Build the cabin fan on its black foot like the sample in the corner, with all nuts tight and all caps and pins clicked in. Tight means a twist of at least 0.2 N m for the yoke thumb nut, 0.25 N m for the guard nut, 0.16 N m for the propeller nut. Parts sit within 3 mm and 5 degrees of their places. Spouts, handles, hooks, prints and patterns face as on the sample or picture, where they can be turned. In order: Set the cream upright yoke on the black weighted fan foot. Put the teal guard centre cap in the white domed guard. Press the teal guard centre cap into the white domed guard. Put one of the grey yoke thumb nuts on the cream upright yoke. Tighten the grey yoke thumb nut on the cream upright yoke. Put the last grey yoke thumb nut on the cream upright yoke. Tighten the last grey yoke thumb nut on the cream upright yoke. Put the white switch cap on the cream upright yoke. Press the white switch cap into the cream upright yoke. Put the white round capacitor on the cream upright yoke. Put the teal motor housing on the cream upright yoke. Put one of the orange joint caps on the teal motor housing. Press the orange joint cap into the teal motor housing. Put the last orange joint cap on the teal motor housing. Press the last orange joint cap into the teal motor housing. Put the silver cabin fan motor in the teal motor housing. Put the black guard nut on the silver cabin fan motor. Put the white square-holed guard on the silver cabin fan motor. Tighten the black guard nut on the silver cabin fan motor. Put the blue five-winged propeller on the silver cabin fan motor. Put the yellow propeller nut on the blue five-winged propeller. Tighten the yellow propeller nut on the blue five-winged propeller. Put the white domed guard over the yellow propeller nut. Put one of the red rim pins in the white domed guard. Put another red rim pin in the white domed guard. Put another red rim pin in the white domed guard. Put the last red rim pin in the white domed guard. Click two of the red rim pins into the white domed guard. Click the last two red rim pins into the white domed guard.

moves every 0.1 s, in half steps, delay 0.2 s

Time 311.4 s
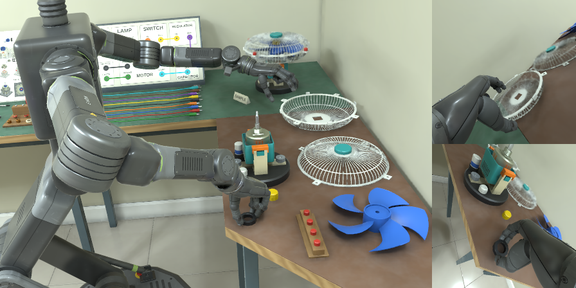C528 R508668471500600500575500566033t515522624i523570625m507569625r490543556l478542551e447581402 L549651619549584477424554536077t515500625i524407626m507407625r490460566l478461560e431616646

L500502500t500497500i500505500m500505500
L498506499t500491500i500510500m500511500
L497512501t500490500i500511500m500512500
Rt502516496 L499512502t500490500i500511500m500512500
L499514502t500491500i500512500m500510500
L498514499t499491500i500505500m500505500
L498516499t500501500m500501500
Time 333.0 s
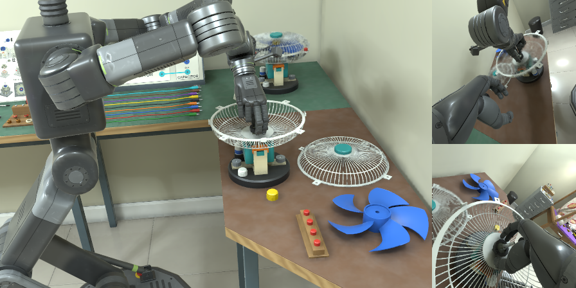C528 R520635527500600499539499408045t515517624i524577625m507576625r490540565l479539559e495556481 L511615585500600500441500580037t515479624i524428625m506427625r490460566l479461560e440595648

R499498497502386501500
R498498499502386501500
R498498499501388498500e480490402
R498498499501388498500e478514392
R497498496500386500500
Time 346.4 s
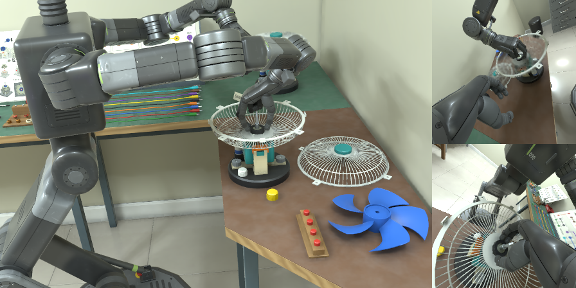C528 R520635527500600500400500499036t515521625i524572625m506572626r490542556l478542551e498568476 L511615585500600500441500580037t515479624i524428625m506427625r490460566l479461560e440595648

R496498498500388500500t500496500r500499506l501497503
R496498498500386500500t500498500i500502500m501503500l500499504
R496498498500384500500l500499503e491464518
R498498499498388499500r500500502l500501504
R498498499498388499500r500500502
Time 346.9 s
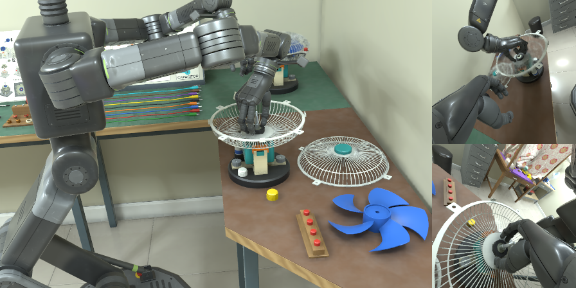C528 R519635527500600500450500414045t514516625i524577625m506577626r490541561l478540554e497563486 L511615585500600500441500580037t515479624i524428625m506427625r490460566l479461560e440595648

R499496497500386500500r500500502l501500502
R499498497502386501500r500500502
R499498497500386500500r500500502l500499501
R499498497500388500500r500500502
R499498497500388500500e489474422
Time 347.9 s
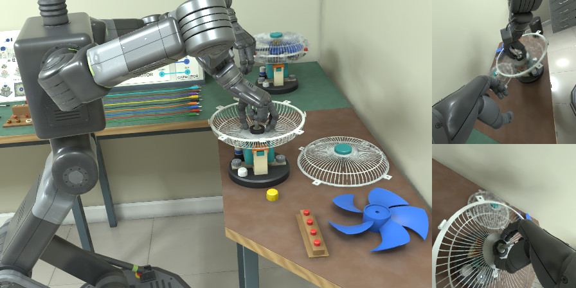C528 R519635527500600500600500496045t514516625i524577625m507577626r490540566l479540559e490552454 L511615585500600500441500580037t515479624i524428625m506427625r490460566l479461560e440595648

R502498496500408500500
R501496498502428501500
R500498500502436501500
R500498500503448499500e493488497
R502496501501472498500
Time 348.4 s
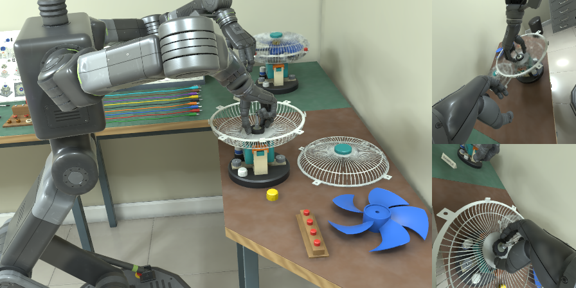C528 R519635526500600500570500572045t514516625i524577625m507577626r490540566l479540559e484554439 L511615585500600500441500580037t515479624i524428625m506427625r490460566l479461560e440595648

R500496500500490500500
R498498499500498500500
hold
hold
hold
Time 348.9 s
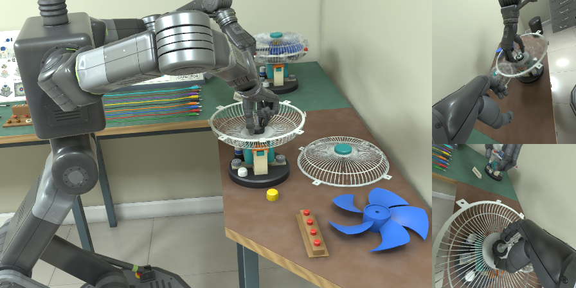C528 R520635526500600501555499583045t514516625i524577625m507577626r490540566l479540559e483552439 L511615585500600500441500580037t515479624i524428625m506427625r490460566l479461560e440595648

hold
hold
R497500501
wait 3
Rt501505500i500495500m500495500
Rm500494500
Rt500505500i500495500m500494500
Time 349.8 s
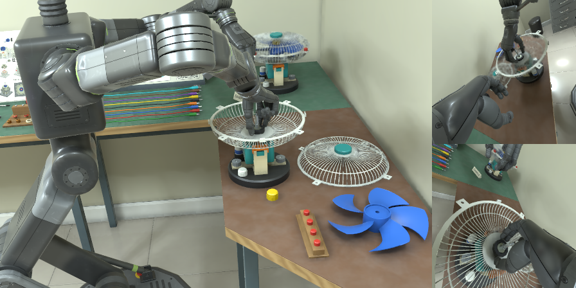C528 R519636527500600501555500583043t515518625i524575625m507576626r490540566l479540559e483552439 L511615585500600500441500580037t515479624i524428625m506427625r490460566l479461560e440595648

Rt500505500i500495500m500494500
Rt500500499i500495500m500499500
Rt500503499i500498500m500497499
Rt501512498i499496499m500494498r500500498l500500499
Rt501516497i499494498m499492497r500500497l500500497
Rr500500497
Rt501515497i499493498m500491497r500500497l501500498
R497498501500510500500r500500497l501501498
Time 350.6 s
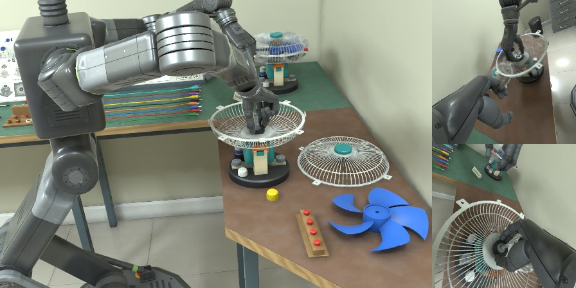C528 R519636527500600501555500583033t515522624i524570625m506570626r490540564l479540557e483552439 L511615585500600500441500580037t515479624i524428625m506427625r490460566l479461560e440595648

R497498501500534500500t501516497i499492499r500500497l501501498e505524494
R497498501500554500500e511550490
R498498499500566500500t503518496i499492498m499490497r500501497l500500498e516548503
R499498497500580500500t504520495i499491498m499489497l500500498
R500498500498596499500t504521494i499490497m500489496r500501497l500500498
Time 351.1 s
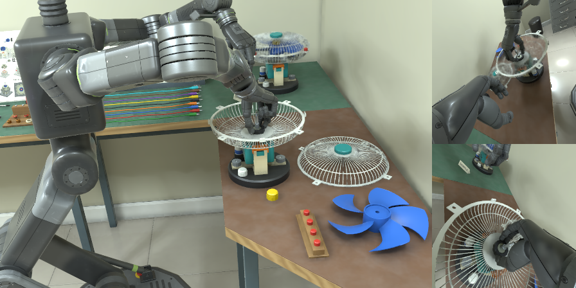C528 R519636527500600501575500566032t514522624i524569626m506570625r490540560l479541554e485559438 L511615585500600500441500580037t515479624i524428625m506427625r490460566l479461560e440595648

R499498502498610499500l500501498
R497498501500614500500r500501498
R497498501500614500500
R497498501498614499500
R497498501498614499500e516508601
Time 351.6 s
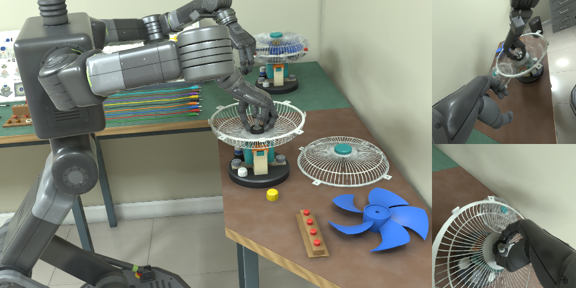C528 R519636527500600501598500481032t515523624i525569625m507570625r490542556l478542551e494561459 L511615585500600500441500580037t515479624i524428625m506427625r490460566l479461560e440595648

R497498501497616501500e506490594
R498498499499614502500e498480588
R498498499500616500500e495486575
R498498499500614500500e494492564
R498498499500616500500
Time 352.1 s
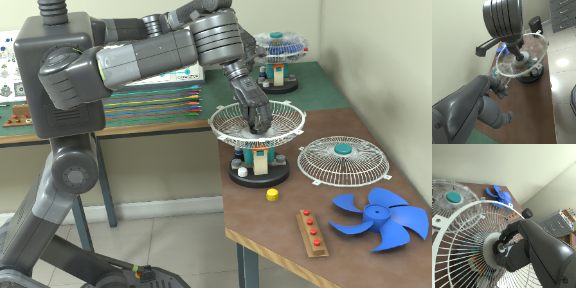C528 R519636527500600500534499406032t515523624i525569625m507570625r490542556l478542551e496560481 L511615585500600500441500580037t515479624i524428625m506427625r490460566l479461560e440595648

R498498499500614500500e502524523
R498498499500614500500
R498498499500612500500
R498498499500612500500
R499498497501614498500
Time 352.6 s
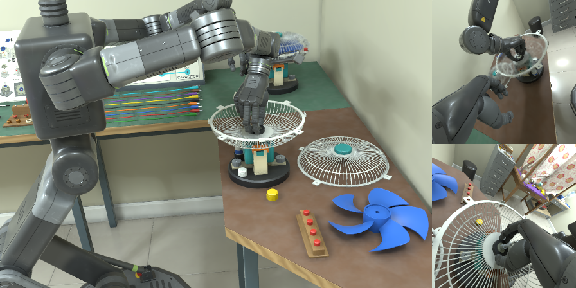C528 R519636527500600499436499423032t515523624i525570625m507570625r490542556l478542551e497565486 L511615585500600500441500580037t515479624i524428625m506427625r490460566l479461560e440595648

R499498497501614498500
R499498497500614500500
R498498499500612500500
R498496499502582501500
R496496498502536501500
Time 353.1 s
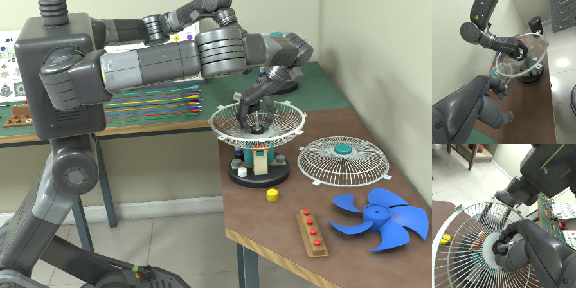C528 R520636527499600499401500515032t515523624i525570625m507570625r490542556l478542551e497568469 L511615585500600500441500580037t515479624i524428625m506427625r490460566l479461560e440595648

hold
hold
hold
hold
hold
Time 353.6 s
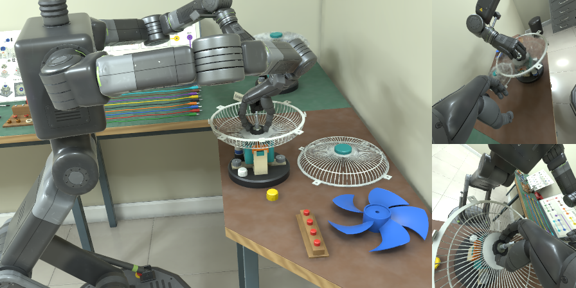C528 R519636527499600500408499540032t515523624i525569625m507570625r490542556l478542551e497568464 L511615585500600500441500580037t515479624i524428625m506427625r490460566l479461560e440595648

hold
R496496498t504520495i497489497r499501499
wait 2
Rt502514497i499493498m500493498
R498496499500492500500t500503500i500498500m500498500
R498496499500454500500t499500500i500501500m500501500
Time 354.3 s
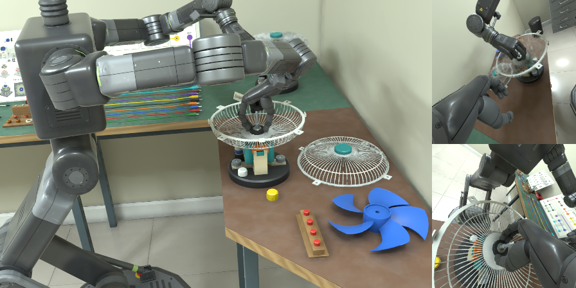C528 R519636527499600500408499540032t516522624i523570625m507570625r490543556l478542551e496568464 L511615585500600500441500580037t515479624i524428625m506427625r490460566l479461560e440595648

R498496499501412498500t499499500i500501500m500502500
R497498501500390500500t500499500i500502500
R497498501500386500500t500498500i500502500m500502500e499492581
R498498499498386499500t500495500i500505500m500505500r500499502l500499502
R498498499498386499500t499496500r500498506l501497503
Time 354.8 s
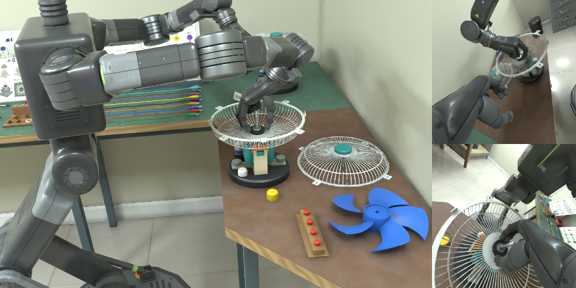C528 R519636527499600500402499478037t516520625i524572625m506572626r490543556l478542551e498568480 L511615585500600500441500580037t515479624i524428625m506427625r490460566l479461560e440595648

R496500498500386500500t499498500l500498505
R499498497500386500500r501498504l500499503
R499498497501386498500r500499503
R498498499501386498500r500499503l501500502e493462486
R499498497500388500500
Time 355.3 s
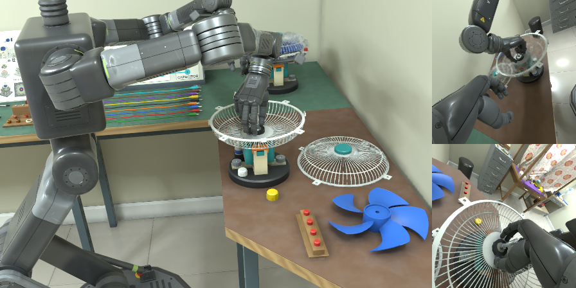C528 R519636527500600500469500405046t515516625i524577625m506577626r490540562l478539556e497562485 L511615585500600500441500580037t515479624i524428625m506427625r490460566l479461560e440595648

R499498497500386500500r500500502
R497498496500388500500l500500502
R499498497500386500500r500501501e490468438
R499498497500388500500r500501501
R498498499500388500500
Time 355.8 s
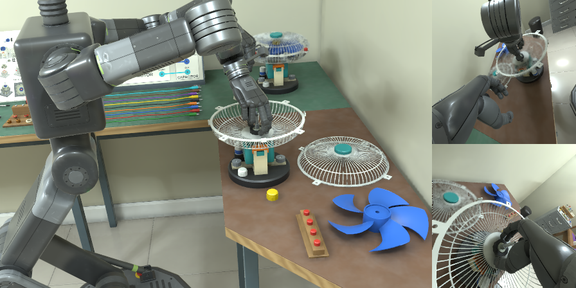C528 R519636527500600500566500425046t515516625i524577625m506577626r490539565l479539559e494553474 L511615585500600500441500580037t515479624i524428625m506427625r490460566l479461560e440595648

R498498499501388498500
R499496497501394498500
R497498496500432500500
hold
R500498500
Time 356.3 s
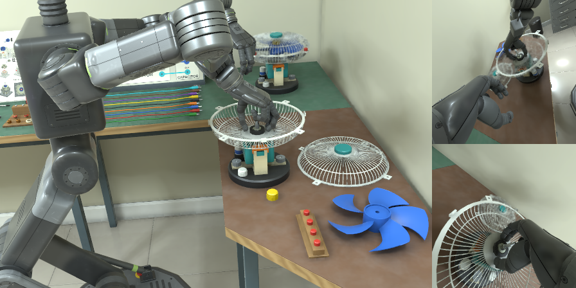C528 R519636527501600500599499512046t515516625i524577625m506577626r490540566l478539559e489552452 L511615585500600500441500580037t515479624i524428625m506427625r490460566l479461560e440595648

hold
hold
hold
hold
hold
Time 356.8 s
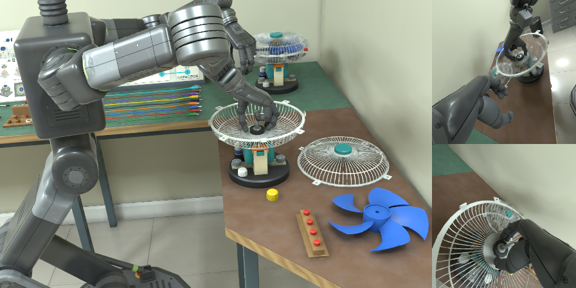C528 R519636527500600500599500517046t515516625i524577625m506577626r490540566l478539559e489552451 L511615585500600500441500580037t515479624i524428625m506427625r490460566l479461560e440595648

R500500500
hold
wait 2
Rt500505500i500495500m500494500
hold
Rt500505500i500495500m500494500
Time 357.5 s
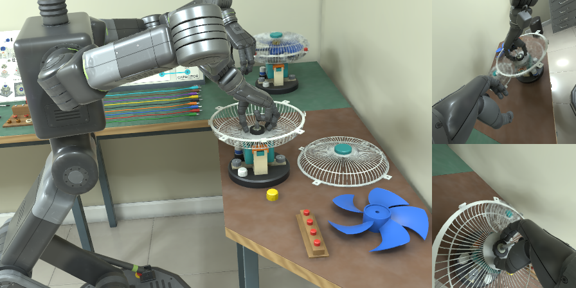C528 R520636527500600500599500517045t515516625i524577625m506577626r490540566l478539559e489552451 L511615585500600500441500580037t515479624i524428625m506427625r490460566l479461560e440595648

Rt500505500i500495500m500494500
Rt500500499i500495500m500499500
Rt500501500i500499500m500498499
Rt501509498i499497499m500495498r500500499
Rt501517497i499494498m500491497r500500497l501500497
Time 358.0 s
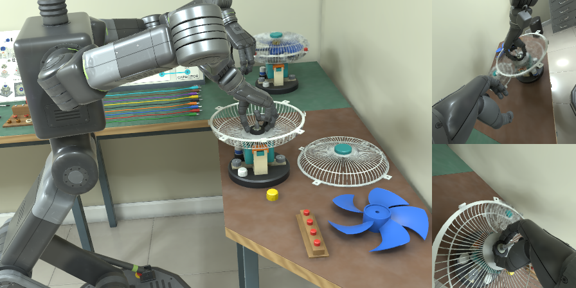C528 R520636527500600500599500517035t515520625i524570626m506570626r490540566l478539559e489552451 L511615585500600500441500580037t515479624i524428625m506427625r490460566l479461560e440595648

hold
Ri499494499r500500497
Rr500500497l501501498
Rr500500497l501501498
Rr500500497l500500498
Rr500500497l500500498
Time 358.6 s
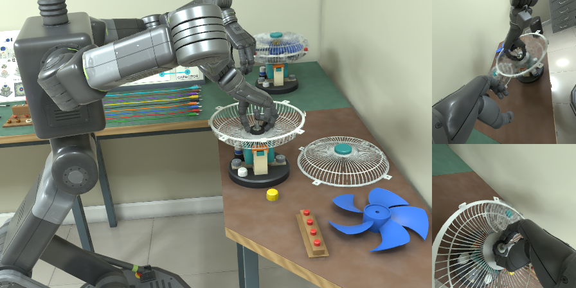C528 R519636527500600500599500517033t515522624i524570625m507570626r490540562l479540555e489552451 L511615585500600500441500580037t515479624i524428625m506427625r490460566l479461560e440595648

R498498499500512500500
R498498499500536500500r500501498l500501498
R498498499500554500500
R498498499500560500500
R498498499500558500500r499501499l500501499
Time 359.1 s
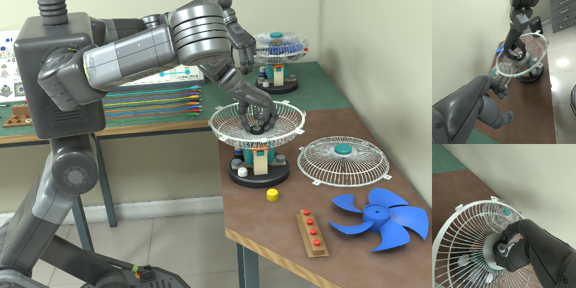C528 R520636526500600500600500500033t515522624i524570625m507570626r490541558l479540552e491552457 L511615585500600500441500580037t515479624i524428625m506427625r490460566l479461560e440595648

R498498499500554500500
R498498499500550500500
R498498499500548500500t502515497r500501499
R498498499498548499500
R498498499498548499500
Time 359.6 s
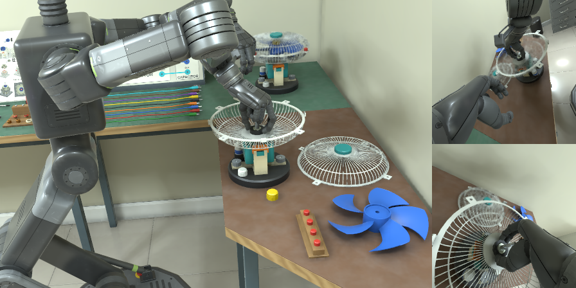C528 R520636526500600500588500452033t514522624i524569625m507570626r490542557l478542551e494554468 L511615585500600500441500580037t515479624i524428625m506427625r490460566l479461560e440595648

R497498501500540500500
R498498499500528500500
R498498499500518500500
R498498499500516500500t503516496i499493498m499491497r500501499
R498498499500516500500
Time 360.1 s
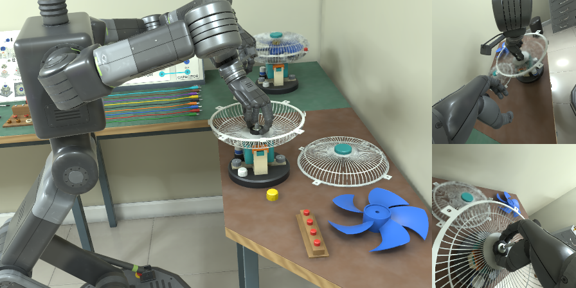C528 R520636527500600500566499425033t514522624i524570625m507570626r490542556l478542551e495556475 L511615585500600500441500580037t515479624i524428625m506427625r490460566l479461560e440595648

R498498499500516500500
R498496499500522500500t503515497
R498496499500534500500
R498498499500538500500
R498498499500528500500
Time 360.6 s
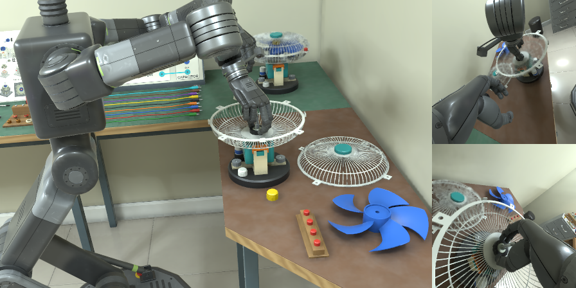C528 R520636527500600499552499415032t515522624i524570625m506570626r490543556l478542551e496558478 L511615585500600500441500580037t515479624i524428625m506427625r490460566l479461560e440595648

R498496499500520500500t502514497
R498496499500516500500t502515496
R498498499501516498500t502517496i499491498m500490497
R496498498501516498500t503519496
R496496498500516500500t503520495i499490498m500489496
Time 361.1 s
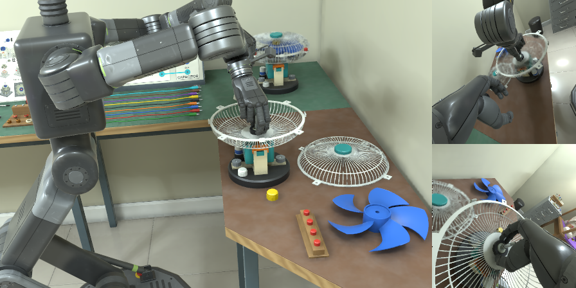C528 R520636527500600499532499405032t515522624i524570625m506570626r490543556l478542551e496559481 L511615585500600500441500580037t515479624i524428625m506427625r490460566l479461560e440595648

R498498499500516500500
R498498499500494500500
hold
hold
hold
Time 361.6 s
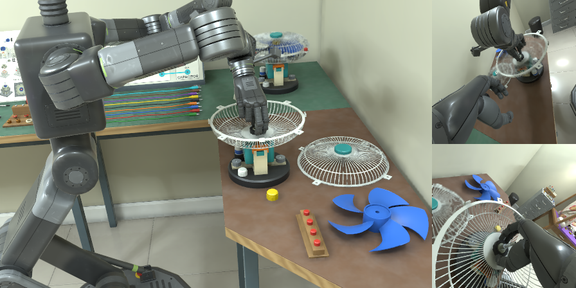C528 R519636527500600499527499404032t515523624i524569625m506570626r490543556l478542551e496560481 L511615585500600500441500580037t515479624i524428625m506427625r490460566l479461560e440595648

hold
Rt502519495
Rt502520495i498490497
hold
Rt502521494m499489496
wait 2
R496498498501506498500t503523494i498488497m500487496
R496498498501512498500t503526492i498486496m500486495
R498498499500514500500t504529491i498485496m500484495
R498498499500514500500m500484494e497490512
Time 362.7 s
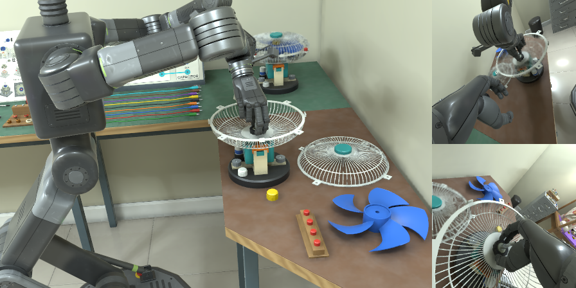C528 R519636527501600500525499403032t515523624i524569625m506570625r490543556l478542551e496560481 L511615585500600500441500580037t515479624i524428625m506427625r490460566l479461560e440595648

R496498498500514500500
R496498498500514500500e496488514
R498498499500514500500
R498498499500514500500
R496498498500514500500
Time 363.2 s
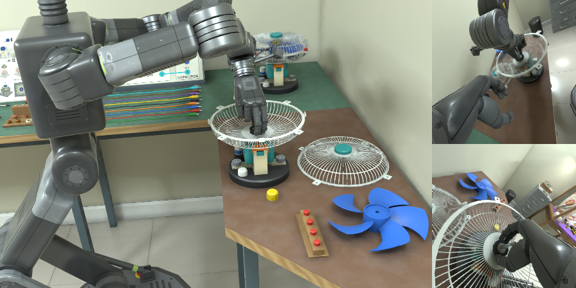C528 R520636527501600499513499401031t514523624i525569625m507570626r490543556l478542551e496558484 L511615585500600500441500580037t515479624i524428625m506427625r490460566l479461560e440595648

R496498498500514500500
R496498498500510500500t507530490
R496498498500506500500
R496498498500506500500
R496498498500506500500
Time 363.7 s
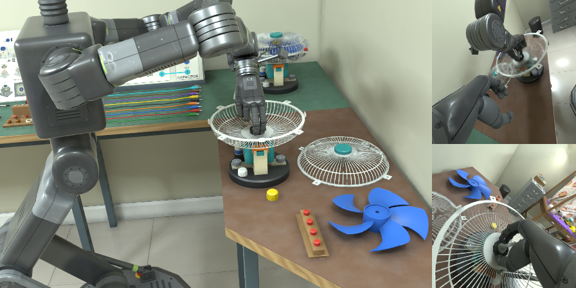C528 R520636527501600499503499400031t513523624i525569625m507570626r490543556l478542551e496559485 L511615585500600500441500580037t515479624i524428625m506427625r490460566l479461560e440595648

R496498498500506500500t508529491
R496498498500506500500
R496498498500506500500
R496498498500506500500
Rt509530490
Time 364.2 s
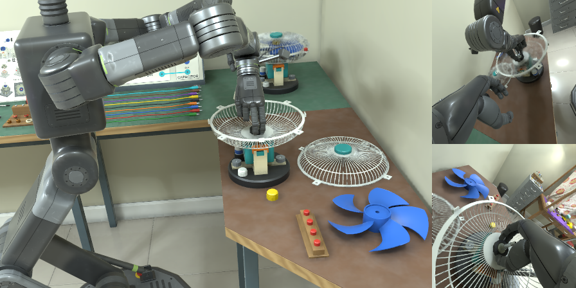C528 R520636527501600499499499400031t513523624i525569625m507570626r490543556l478542551e496559485 L511615585500600500441500580037t515479624i524428625m506427625r490460566l479461560e440595648

R496498498500506500500
R496498498500506500500
R498498499500506500500
R498498499500506500500
R496498498500506500500
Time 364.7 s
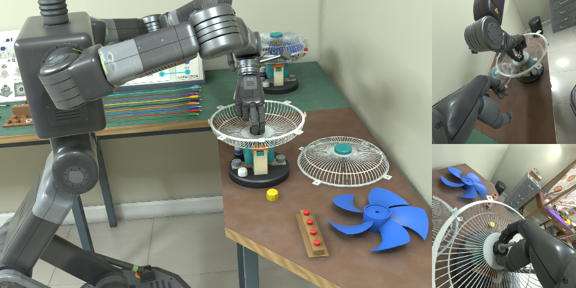C528 R520636527501600499495499400031t514523624i525569625m507570626r490543556l478542551e496560485 L511615585500600500441500580037t515479624i524428625m506427625r490460566l479461560e440595648

R496498498500506500500
R496498498500506500500
R496498498500506500500
R498498499500500500500t510530490i496485495
hold
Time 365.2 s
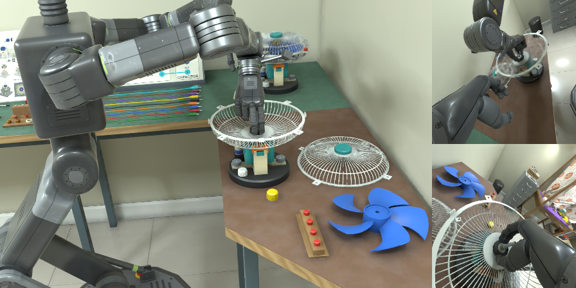C528 R520636527501600499492499400031t514523624i525569625m507570626r490543556l478542551e496560485 L511615585500600500441500580037t515479624i524428625m506427625r490460566l479461560e440595648

hold
hold
hold
R498498499502488501500t509526492i498486496m499487495
R496498498502476501500t504511498i499494499m499494498
R496498498502482501500t499500500i500501500m501500500
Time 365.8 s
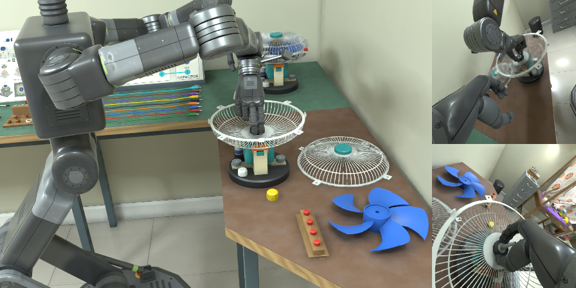C528 R520636527501600499494499400032t514523624i523569625m507570626r490543556l478542551e496560485 L511615585500600500441500580037t515479624i524428625m506427625r490460566l479461560e440595648

Rt498499500i500501500m501501500
Rt498499500i500501500m500502500
Rt499498500i500502500m500502500
Rt499495500i500504500m500505500r500500501
R499498497t500493500i500508500m500507500r500499502l501498503
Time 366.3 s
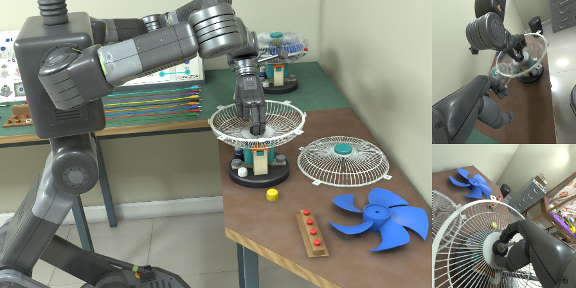C528 R519636527500600500504500400037t514520625i524572625m507572626r490543556l478542551e496559484 L511615585500600500441500580037t515479624i524428625m506427625r490460566l479461560e440595648

Rt501496500i500506500r500498506l501498506
Ri500502500r500499504
Rt501498500i500501500m500502500r500497504l500500502
Rr500498503l500500502
Rt500499500r500499503
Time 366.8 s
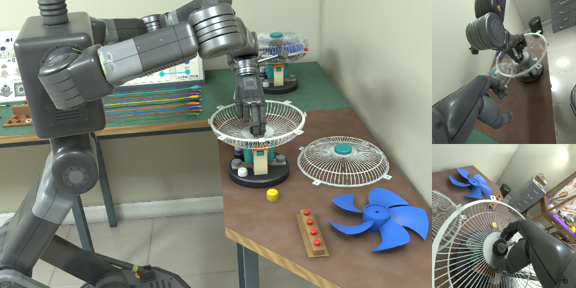C528 R519636527500600500504500400050t515514625i524579625m507579626r490541561l479540556e496559484 L511615585500600500441500580037t515479624i524428625m506427625r490460566l479461560e440595648

hold
Rr500500502l500500502
Rr500501502
R498490499
R498478499
R499458497
R500434496e485448499
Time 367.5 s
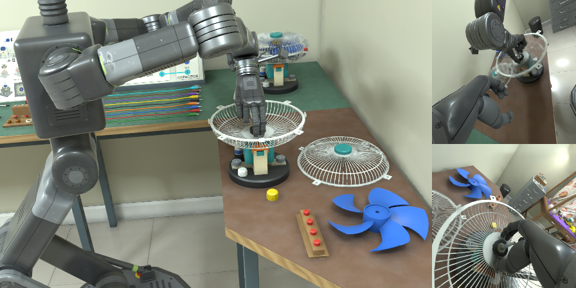C528 R519635527500600500504500400052t515513625i524580625m507580626r490540566l478539560e496558484 L511615585500600500441500580037t515479624i524428625m506427625r490460566l479461560e440595648

R509426486e480438495
R523440475
R529468467
R525492470
R517504479
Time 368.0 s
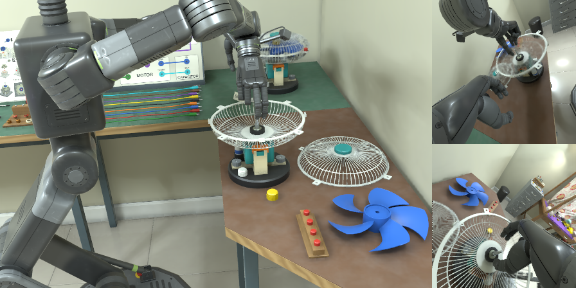C528 R523621523500600500504500400052t515513625i524580625m507580626r490540566l478539560e493548480 L511615585500600500441500580037t515479624i524428625m506427625r490460566l479461560e440595648

hold
R499500497
hold
hold
hold
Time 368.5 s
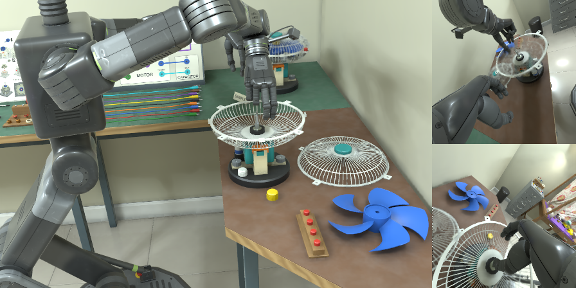C528 R526621520500600500504500400052t515513625i524580625m507580626r490540566l478539560e493548479 L511615585500600500441500580037t515479624i524428625m506427625r490460566l479461560e440595648

Rt500497500i499504501m499495498
Rt500490501i497513501m498479487
Rt500481500i494520500m499466468
Rt500479498i494520497m500473459
Rt500485498i494512497m501486469
Ri497504498m501497486
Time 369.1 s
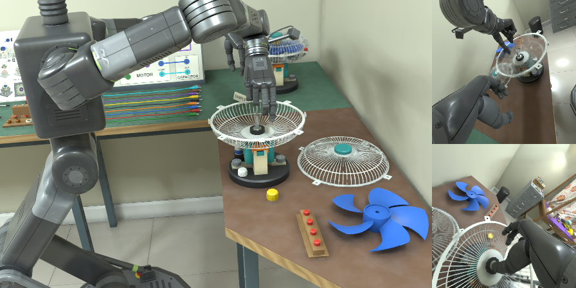C528 R526621520500600500504500400060t515499625i519598626m505550602r490540566l478539560e493548479 L511615585500600500441500580037t515479624i524428625m506427625r490460566l479461560e440595648

Rm501498493
Rm500500495
Rm500500496
Rm500501498
hold
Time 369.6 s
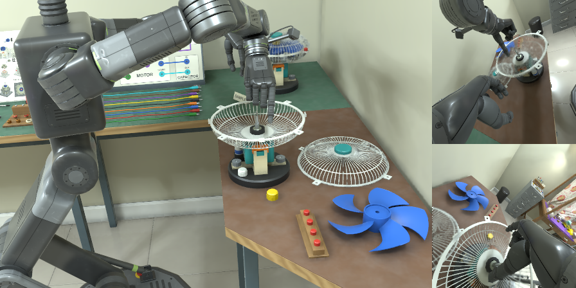C528 R526621520500600500504500400071t515488623i515605624m506543576r490540566l478539560e493548479 L511615585500600500441500580037t515479624i524428625m506427625r490460566l479461560e440595648

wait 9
R507496490500496500500t500510502i500488502
R517494479500492500500t500516502i500482502
R534490461500488500500t500515501
R549488444500482500500t500509500i500495500
R564486431501476498500t500501500i500496500
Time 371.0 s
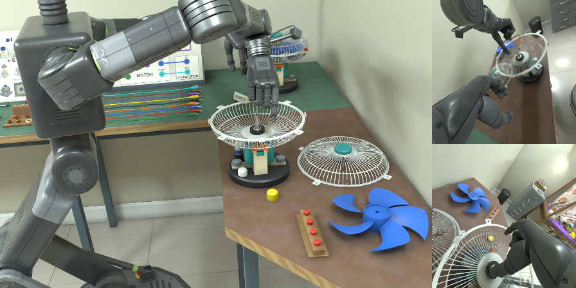C528 R529620516500600500509500400049t515502625i515589625m506544574r490540566l478539560e493548476 L511615585500600500441500580037t515479624i524428625m506427625r490460566l479461560e440595648

R569488424501472498500t500511500i500486500m500500498r500500498l501500498
R573492422500472500500t500505500i500495500m500500499r500500499l501500500
R573498422500472500500t501516498i501488499m500500498r500500498l500500498
R573504422501472498500t500495500i500508500m500500501r500500501l500500501
R572508423501472498500t500493500
